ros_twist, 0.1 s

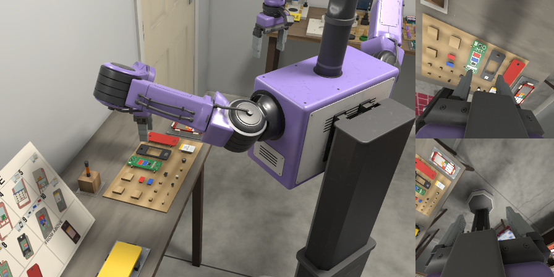R 400 -138 357, 0 0 -100, 0 -100 0, 94. L 508 272 122, 0 -1 -100, 76 -65 0, 55. Base. Camera -523 771 962, 64 -47 -61, -57 -82 3

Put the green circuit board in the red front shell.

right_twist: {linear: {x: 0.000, y: 0.000, z: 0.000}, angular: {x: 0.00, y: 0.00, z: 0.00}}
right_gripper: {position: 0.094}
left_twist: {linear: {x: -0.053, y: 0.060, z: -0.142}, angular: {x: -0.07, y: 0.02, z: -0.42}}
left_gripper: {position: 0.055}
cmd_vel: {linear: {x: 0.000, y: 0.000}, angular: {z: 0.00}}
